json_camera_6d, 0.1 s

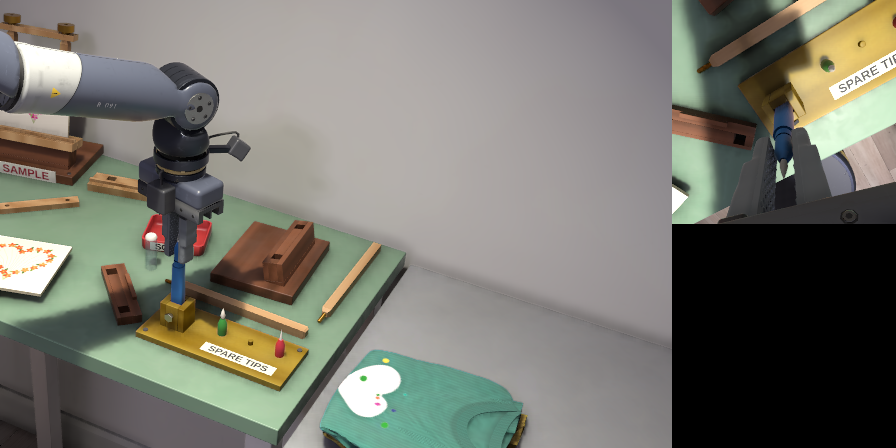R -211 34 1273, -11 85 52, 79 39 -48, 15. Camera 850, 11 -85 -52
{"arm": {"position": [-0.211, 0.034, 1.273], "rotation": [0.606, -0.357, 0.711, 0.788, 0.392, -0.475], "gripper": 0.015}}

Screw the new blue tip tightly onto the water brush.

{"arm": {"position": [-0.211, 0.034, 1.273], "rotation": [0.606, -0.357, 0.711, 0.788, 0.391, -0.475], "gripper": 0.027}}
